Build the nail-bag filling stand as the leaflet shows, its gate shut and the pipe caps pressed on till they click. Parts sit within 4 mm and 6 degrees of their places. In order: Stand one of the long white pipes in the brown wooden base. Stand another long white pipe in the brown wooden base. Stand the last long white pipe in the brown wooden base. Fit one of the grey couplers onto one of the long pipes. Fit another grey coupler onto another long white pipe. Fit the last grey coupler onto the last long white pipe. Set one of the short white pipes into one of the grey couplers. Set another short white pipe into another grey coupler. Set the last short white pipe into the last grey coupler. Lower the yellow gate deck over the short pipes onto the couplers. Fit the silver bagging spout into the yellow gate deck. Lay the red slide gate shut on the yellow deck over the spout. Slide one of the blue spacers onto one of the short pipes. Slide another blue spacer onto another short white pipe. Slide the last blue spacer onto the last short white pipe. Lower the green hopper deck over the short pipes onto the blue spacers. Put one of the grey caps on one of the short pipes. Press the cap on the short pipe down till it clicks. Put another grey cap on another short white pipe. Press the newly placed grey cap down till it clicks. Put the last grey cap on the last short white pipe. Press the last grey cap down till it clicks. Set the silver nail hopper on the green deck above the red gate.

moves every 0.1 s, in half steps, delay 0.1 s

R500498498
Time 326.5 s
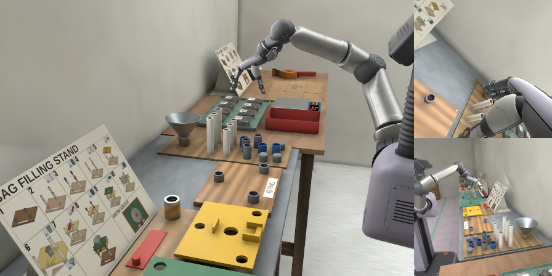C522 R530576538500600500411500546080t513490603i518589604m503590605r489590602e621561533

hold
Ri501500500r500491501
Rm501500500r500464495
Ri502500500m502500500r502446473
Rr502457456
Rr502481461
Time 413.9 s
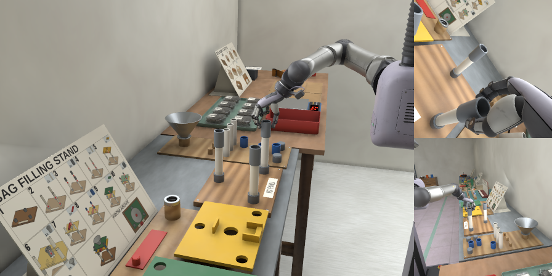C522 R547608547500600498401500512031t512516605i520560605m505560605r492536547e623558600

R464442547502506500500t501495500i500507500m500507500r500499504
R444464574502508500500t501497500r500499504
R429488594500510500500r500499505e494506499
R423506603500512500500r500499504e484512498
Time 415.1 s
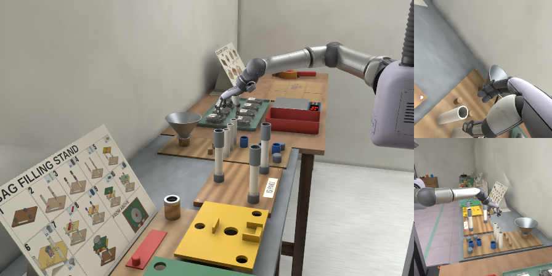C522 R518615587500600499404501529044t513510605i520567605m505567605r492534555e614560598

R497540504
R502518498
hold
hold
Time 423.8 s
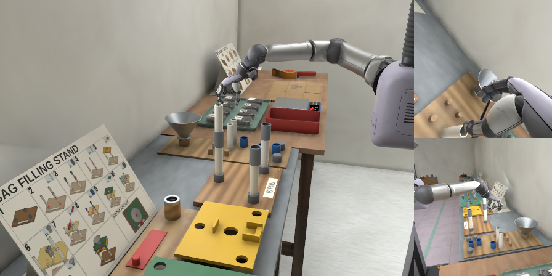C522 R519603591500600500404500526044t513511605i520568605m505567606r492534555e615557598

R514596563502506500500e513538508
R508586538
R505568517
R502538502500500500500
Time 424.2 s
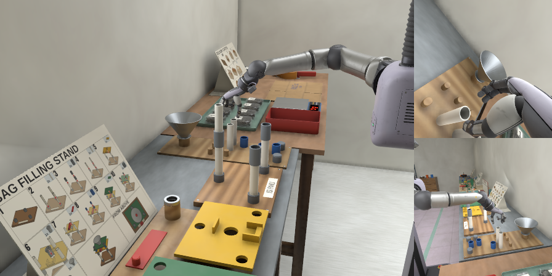C522 R521619602500600500404500529044t513511605i520568605m505567606r492534555e618563599

R500518498
hold
hold
hold
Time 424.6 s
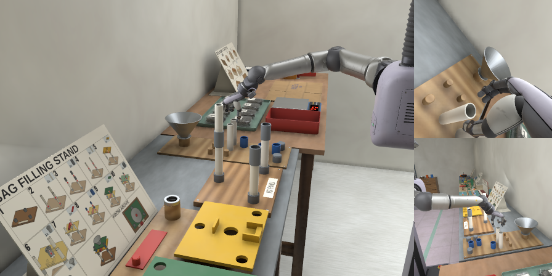C522 R521623602500600500404500529044t513511605i520568605m505567606r492534555e617565599

R500512498t500505500i500496500m500495500
R500528498i500495500
R502548498t500505500i500495500m500495500
R500556498t500505500i500495500m500494500
R501556496t500505500i500495500m500494500
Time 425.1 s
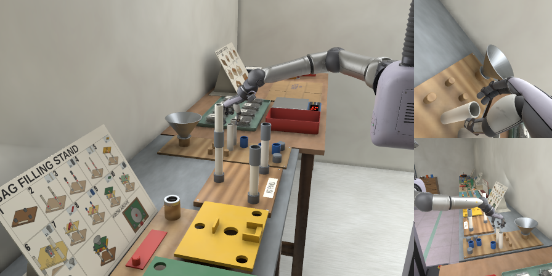C522 R521627602500600500404500529035t513515605i520563605m505563606r492534555e617566599

R501548496502500502500t500505500i500495500m500494500
R500530498t500505500i500495500m500494500
R502514498t500505500i500495500m500494500
R500502498500500500500t500503500i500495500m500494500
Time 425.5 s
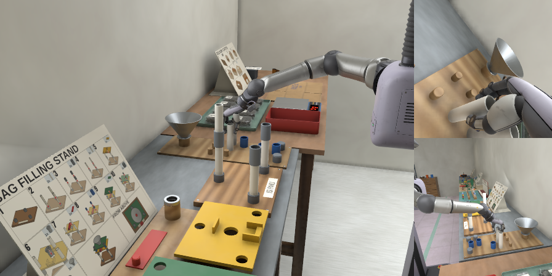C522 R521635602500600500404500529023t513521605i520557605m505555606r492534555e615568598

Rt500504499i500499500m500498499
Rt501510497i500497499m500497498r500500499
R500496498t501516495i499495498m500495497r500500497
R502480498i499493498m500493497
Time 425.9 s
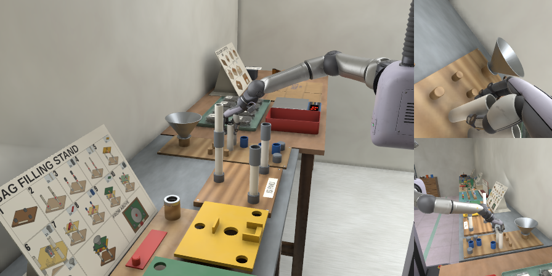C522 R521636602500600500404500529020t513522605i520556606m505553606r492534555e615568598

R501456496t501515496i499491498m500492497
R502426486t501514496r500500498e519480505
R503404470r500500498e521474505
R507396444500496500500r500500498e517474505
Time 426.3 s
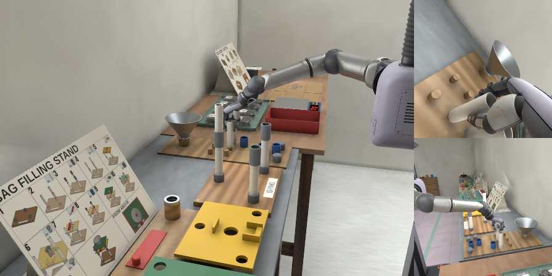C522 R521630602500600500404500529018t513523604i520556606m505553605r492534552e616566599

R510398421500494500500
R512410401500494500500r500500498
R513418389500494500500
R512424382500494500500
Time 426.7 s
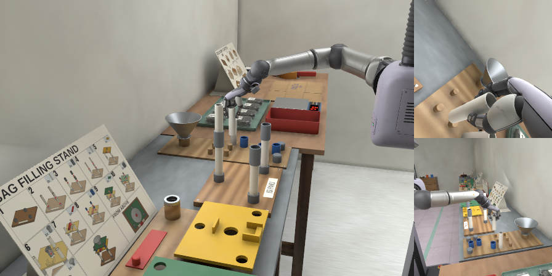C522 R523614591499600500404499527018t513523604i520555606m506553605r492534550e619562599

R513430379500494500500r500501498
R513434379500494498500e472470485
R515436377500494498500e466472483
R515438377500492498500
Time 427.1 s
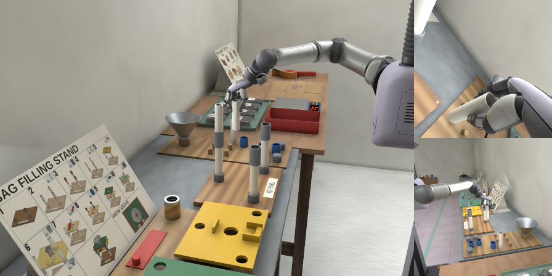C522 R525602571499600500403499524018t513523604i520555606m506553605r492534548e616556598

R516440375500492500500t502514496r500501500
R514444373
R514446371498494500500
R514448373500494500500e444460455
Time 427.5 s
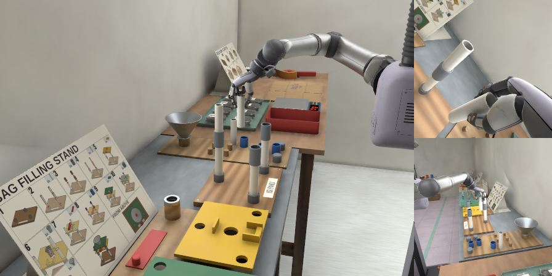C522 R527592550500600500402500520018t513523604i520555606m506553605r492535547e609550594

R514448371500492500500e443460449
R516452371500492500500e442460442
R514456369e441458434
R515462367498494500500e443460426
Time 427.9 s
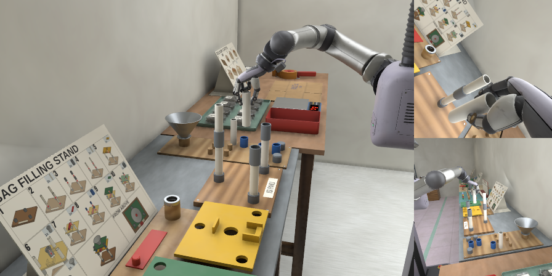C522 R529583529500600500401500516018t513523604i520555606m506553605r492535547e600543585

R515472367500494500500e444464420
R515494379e449474423
R512518399500496500500e454488434
R508538434
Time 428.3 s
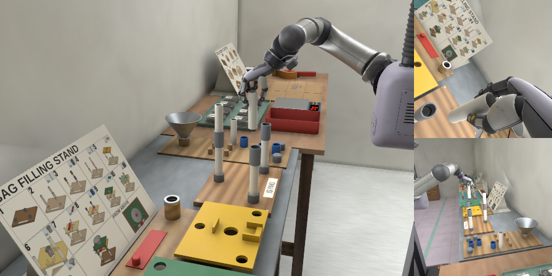C522 R532578507500600500401500513018t513523604i520555606m506553605r492535547e590537572

R505546466
R504534488
R503518496
hold
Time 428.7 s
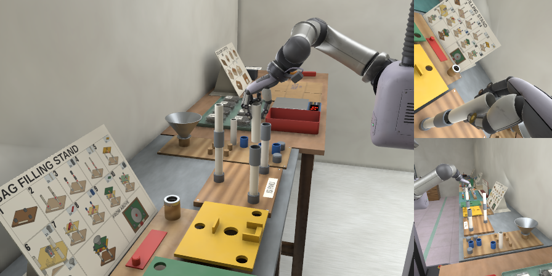C522 R533585499500600500401500512018t513523604i520555606m506553605r492535547e586537567

hold
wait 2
R500502500
R498506502
R498510502
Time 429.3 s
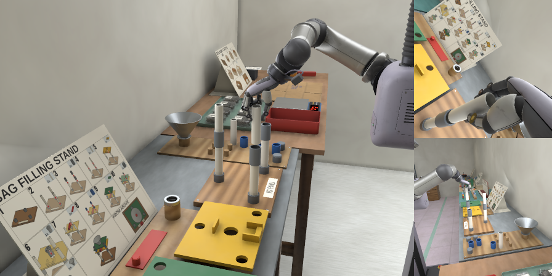C522 R533586499500600500401500512018t513523604i520555606m506553605r492535547e585537567

R498512500
R500512500
R500512498
R502512498
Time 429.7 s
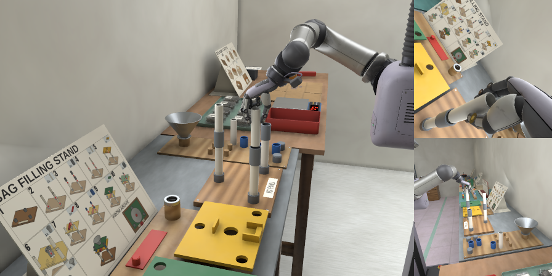C522 R532588499500600500401500512018t513523604i520555606m506553605r492535547e585538567

R502512498
R502512500498500502500
R502512500
R504512503495500503500t501514496i498491497m499494498r499501499
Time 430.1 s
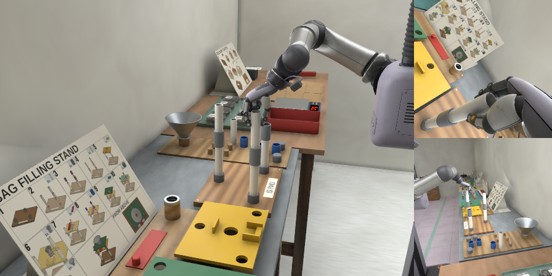C522 R532590499500600500401500512018t513523604i520555606m506553605r492535547e585539567

R504512503495500503500
R504512503495500503500
R502510500e500514510
R502510498498500502500
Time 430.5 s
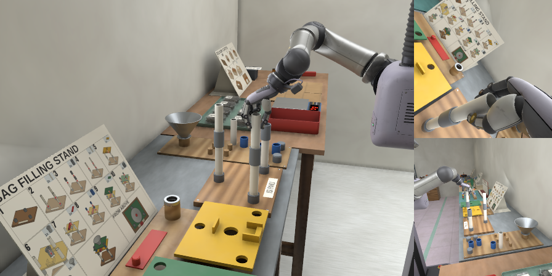C522 R533592500498600497401498512018t513523604i520555606m505553605r491536547e585540569

R502510498
R500512498
R500512500
R500510498
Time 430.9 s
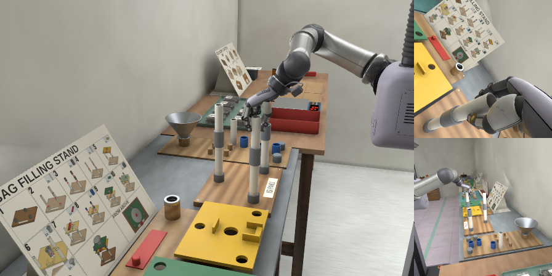C522 R533594500497600496401498512018t513523604i519555606m505553605r491536547e585542570

hold
hold
Rt500511497i499493498m500495498
R500496498t500504499i500497499m500498499
R500478498t500499500i500501500m500501500
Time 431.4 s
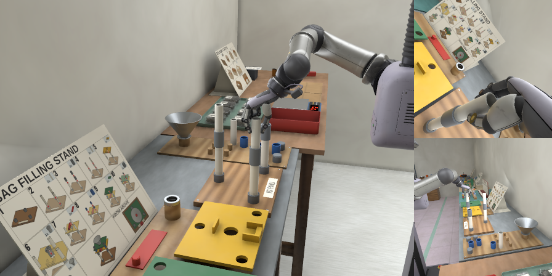C522 R533595500497600496401498512018t513523604i519555605m505553605r491536547e585542570

R500456500t500498500i500502500m500502500
R502426502t500498500i500503500m500503500
R500410510t500497500i500504500m500504500e521470507
R500416538500502500500t500490500i500510500m500513500r500499503e530480525
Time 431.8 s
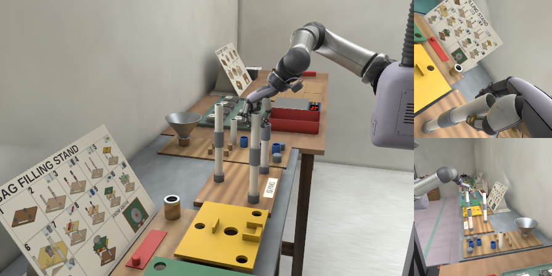C522 R533589500497600496401498512023t513520605i520558605m505555605r491536547e586540570

R497436572t500491500r500499504e542494545
R495468607500504498500r501499504e554512567
R492492626502506498500m501503500r501499505e561524574
R493512635502506498500e565534575
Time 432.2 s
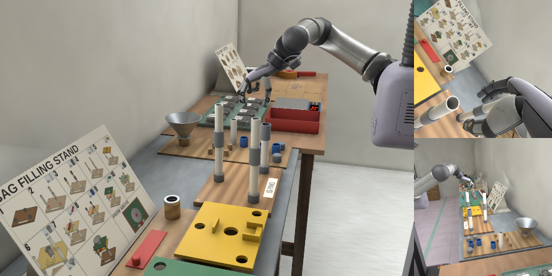C522 R532578510497600496401498513043t513512605i520567606m505567606r491535550e593538576

R491522634502506498500r500499504e566538569
R493528633502506498500e567540563
R493532633502506498500e566544557
R493534633502506500500
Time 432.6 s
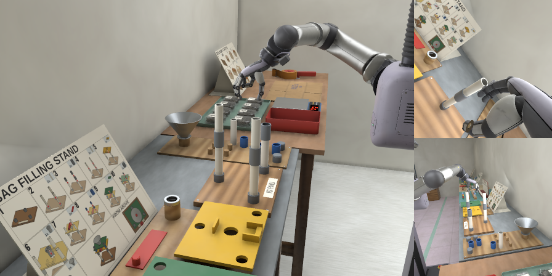C522 R531580533498600497401499517044t513511604i520568605m506568606r492534555e604544588

R491536632502506500500
R492538630502506500500
R492540628502506498500
R492542628502506498500
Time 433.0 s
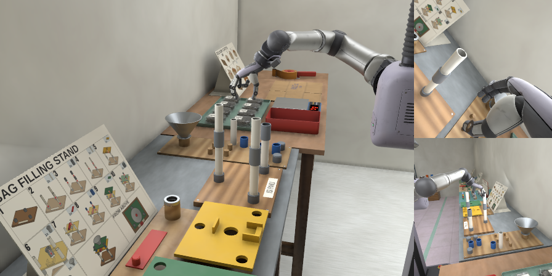C522 R529587556498600497402499520044t513511604i520568605m506568606r492534555e615550596

R492544628502508498500e538534518
R492546628e534534515
R492548628502506500500e526532512
R492550626502506500500e521528509
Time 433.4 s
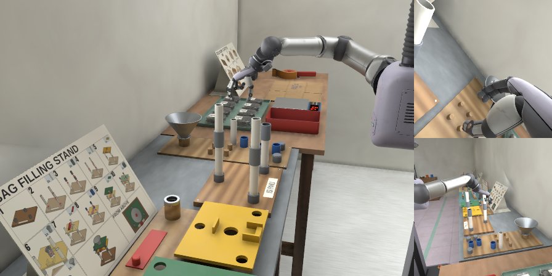C522 R528594578499600498403500524044t513511604i520568605m506568606r492534555e622556599

R493552624502508500500
R493558620502508498500
R494566616
R496578605502504498500
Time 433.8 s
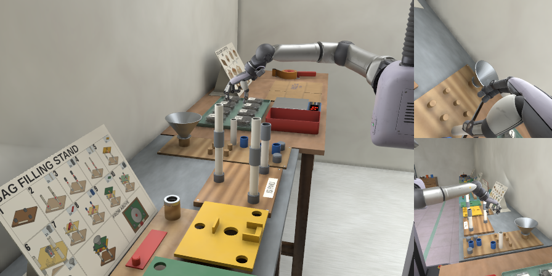C522 R527603599500600499404500527044t513511604i520568605m506568606r492534555e624560601

R496584588
R497580558502502500500
R498566528
R499540508
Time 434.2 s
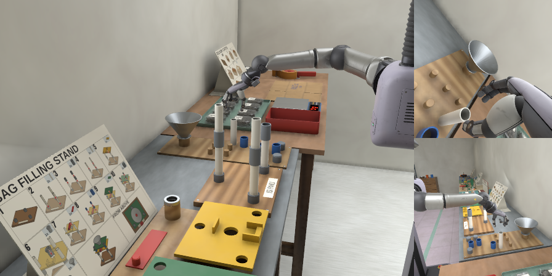C522 R526617615501600499404501529044t513511604i520568605m506568606r492534555e622564600

hold
hold
hold
hold
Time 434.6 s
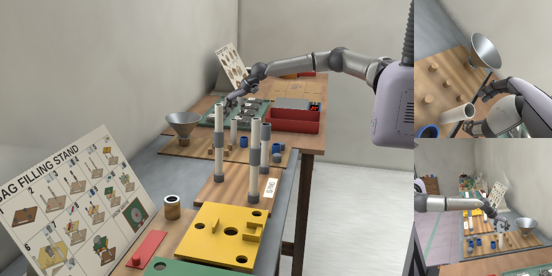C522 R526622617500600500404500529044t513511604i520568605m506568606r492534555e621565600

hold
hold
R501496496
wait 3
R500514498t500505500i500496500m500495500
R501532496502500502500i500495500m500494500
R501552496t500505500i500495500
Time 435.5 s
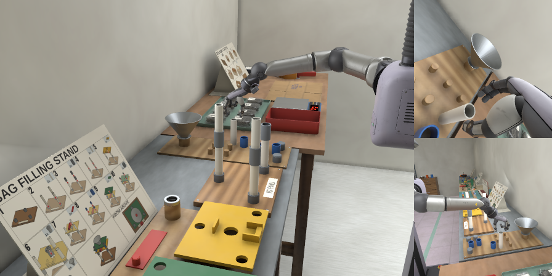C522 R525622617500600500404500529043t513511605i520567606m506567606r492534555e621565600

R501560496t500504500i500495500m500494500
R500558498500500500500t500504500i500494500m500494500e490524496
R500548498t500504500i500494500m500494500e492524497
R502530498t499504500i500494500m500494500
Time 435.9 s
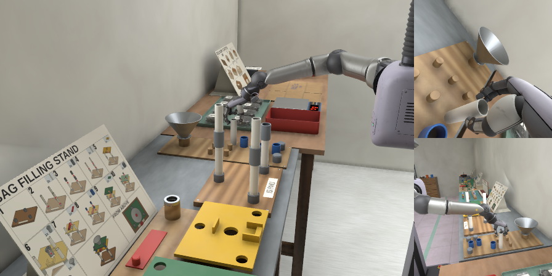C522 R525632616500600500404500529030t513517605i520560606m506559606r492534555e619568600

R502514498t499504500i500494500m500494500
Rt500505500i500494500m500494500
Rt500503499i500498499m500498499
Rt501508498i500497499m500496498r500500499
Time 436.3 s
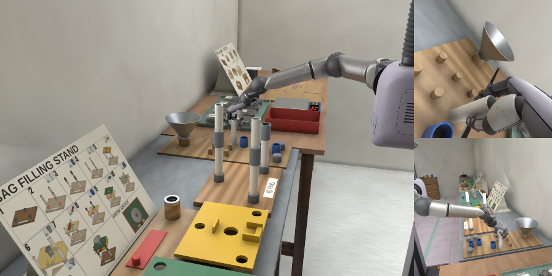C522 R525636616499600500404499529021t512520605i520554606m506553606r492534555e619570600

R500496498t501514497i499494498m499494497r500500497
R500478498t502515496i499493498m499493497
R501456496t502515496i499491498m499492497
R503422494m500492497r500500498
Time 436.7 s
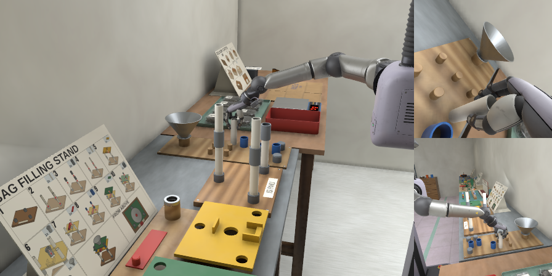C522 R525634616500600500404500529019t513522604i520554606m505553605r492534553e619570600

R504398486500498500500t501514496i498491497r500500498
R509380471500496500500t500510498i498493498m500495498r500500498
R515378454500494500500r500500498
R522382435500492500500i499494498r500500498e536472506
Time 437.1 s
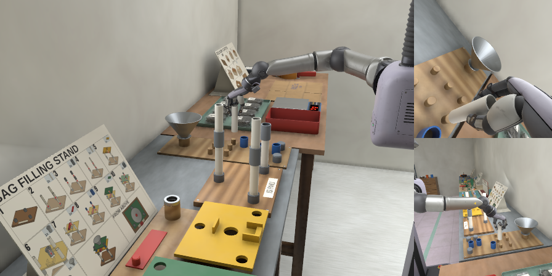C522 R526618614499600500404499528019t513521605i520553606m505552605r492534550e622565600

R527392419500492500500t500513497r500501498e530480505
R529402407500492498500t501514497i499493498m500494498r500501498
R532410398500492498500t501515496i499492498
R533418392500492498500t501516496r500501499
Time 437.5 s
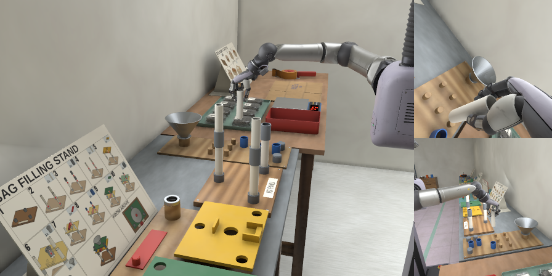C522 R530600601500600500403500524019t513521605i520553606m505552605r492535548e628561601

R536424388500492500500m500493497
R536430384500492500500r500501499
R537434382498492500500i498491497
R537440378498492500500
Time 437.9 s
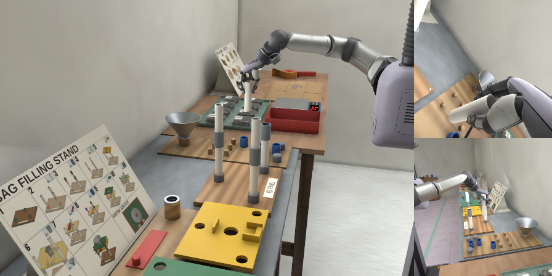C522 R536588582499600500402499519019t512522605i520554606m505552606r492536547e630557601

R538446376498492498500
R538454374500492498500e475472490
R538466374500492500500e469476489
R536494388500494500500e471482489
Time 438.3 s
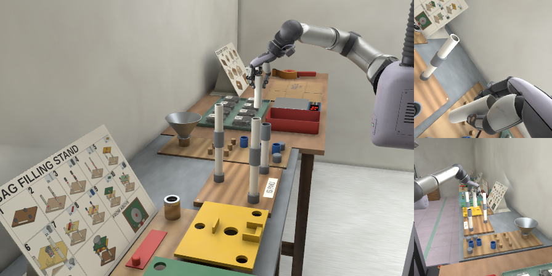C522 R543579562500600500401500515019t512521605i520553606m505552605r492536547e628552600

R528522409
R519542442
R509548469
R504536488t501511497i499494498m500495498
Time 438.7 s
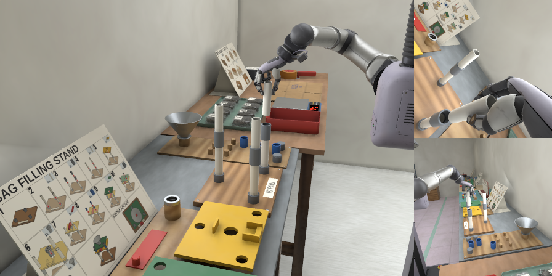C522 R547582548500600500401500513019t512521605i520553606m505552605r492536547e623549598

R501520496
R500506498500498500500
hold
hold
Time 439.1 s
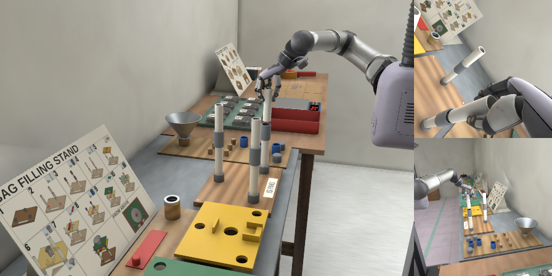C522 R547586547500600500401500512019t512521604i520554606m505552606r492536547e623550599

R500498498
R498500498
R496504497
R496510497
R496512497
R498514498
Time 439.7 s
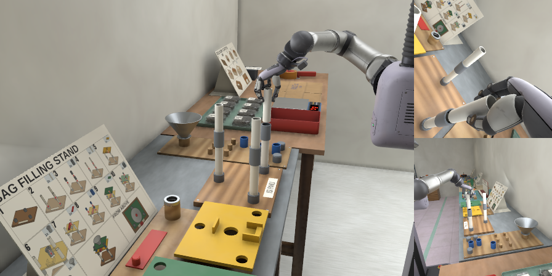C522 R547586547500600500401500512019t512521604i520554606m505552606r492536547e623551599

R500514498
R500514498
R500512498
R500512498498500500500
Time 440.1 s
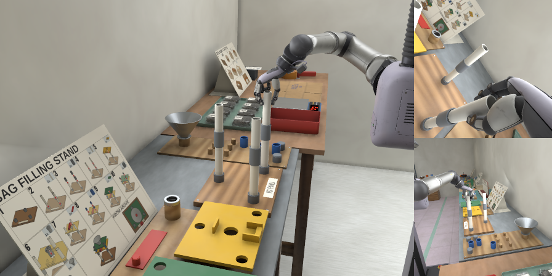C522 R547589547500600500401500512019t512521604i520554606m505552606r492536547e623552599

R500512498
R500514498
R500514498
R500514498
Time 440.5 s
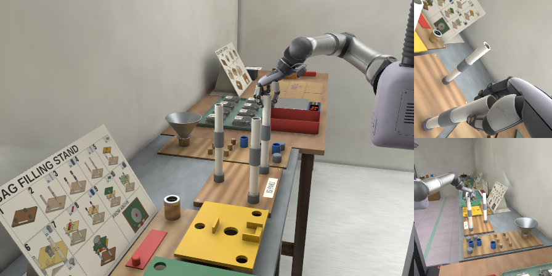C522 R547591547500600499401500512019t512521604i520554606m505552606r492536547e623552599

R500512498500500502500
R500512498
R500512498
R500510498
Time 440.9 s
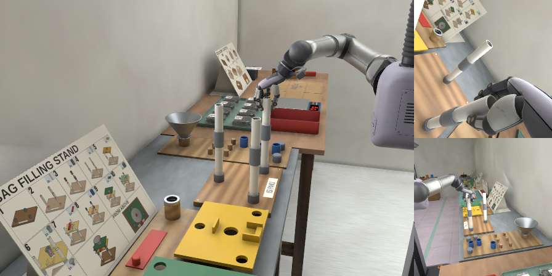C522 R547594547500600499401500512019t512521604i520554606m505552606r492536547e623553599

R500506498
hold
hold
hold
hold
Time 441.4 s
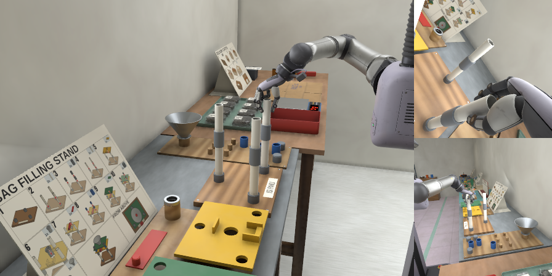C522 R547595547499600499401499512019t512521604i520554606m505552605r492536547e623554599

hold
Rt500507499i499495499m500497499
R500496498t500502500i500499500m500499500
R500480498t500499500i500501500m500501500
R498458498t500498500i500503500m500503500
R498426498500502500500t500497500i500504500m500504500
R502402498500506500500t500495500i500507500m500507500r500500501e495470491
